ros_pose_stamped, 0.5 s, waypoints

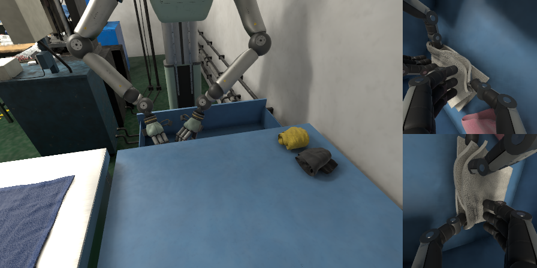R 434 -185 692, 54 21 -82, 76 29 58, 27, tips 0 -14 145, 23 31 147, 0 31 147, -23 31 147. L 416 -71 692, 32 -49 -81, -43 69 -58, 23, tips 0 11 145, 23 -29 147, 0 -29 146, -23 -30 147. Base. Camera 1197 -132 1378, -77 14 -62, 20 98 -2
right_pose: {position: {x: 0.4345, y: -0.1853, z: 0.6918}, orientation: {x: 0.540, y: 0.786, z: 0.250, w: 0.169}}
right_gripper: {position: 0.0273}
right_thumb: {thumb_x: 0.0000, thumb_y: -0.0144, thumb_z: 0.1446}
right_index: {index_x: 0.0230, index_y: 0.0307, index_z: 0.1471}
right_middle: {middle_x: 0.0000, middle_y: 0.0305, middle_z: 0.1466}
right_ring: {ring_x: -0.0230, ring_y: 0.0308, ring_z: 0.1469}
left_pose: {position: {x: 0.4162, y: -0.0714, z: 0.6921}, orientation: {x: -0.265, y: 0.914, z: -0.294, w: 0.088}}
left_gripper: {position: 0.0225}
left_thumb: {thumb_x: 0.0000, thumb_y: 0.0110, thumb_z: 0.1451}
left_index: {index_x: 0.0230, index_y: -0.0293, index_z: 0.1469}
left_middle: {middle_x: 0.0000, middle_y: -0.0292, middle_z: 0.1465}
left_ring: {ring_x: -0.0230, ring_y: -0.0297, ring_z: 0.1465}
base: {forward: 0.0000, left: 0.0000, turn_left: 0.000}

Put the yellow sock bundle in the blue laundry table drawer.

right_pose: {position: {x: 0.4060, y: -0.1910, z: 0.7115}, orientation: {x: 0.540, y: 0.786, z: 0.251, w: 0.168}}
right_gripper: {position: 0.0275}
right_thumb: {thumb_x: 0.0000, thumb_y: -0.0149, thumb_z: 0.1446}
right_index: {index_x: 0.0230, index_y: 0.0303, index_z: 0.1469}
right_middle: {middle_x: 0.0000, middle_y: 0.0309, middle_z: 0.1467}
right_ring: {ring_x: -0.0230, ring_y: 0.0304, ring_z: 0.1467}
left_pose: {position: {x: 0.3968, y: -0.0434, z: 0.7068}, orientation: {x: -0.266, y: 0.914, z: -0.294, w: 0.088}}
left_gripper: {position: 0.0230}
left_thumb: {thumb_x: 0.0000, thumb_y: 0.0114, thumb_z: 0.1452}
left_index: {index_x: 0.0230, index_y: -0.0295, index_z: 0.1472}
left_middle: {middle_x: 0.0000, middle_y: -0.0293, middle_z: 0.1469}
left_ring: {ring_x: -0.0230, ring_y: -0.0291, ring_z: 0.1473}
base: {forward: 0.0000, left: -0.0001, turn_left: 0.000}
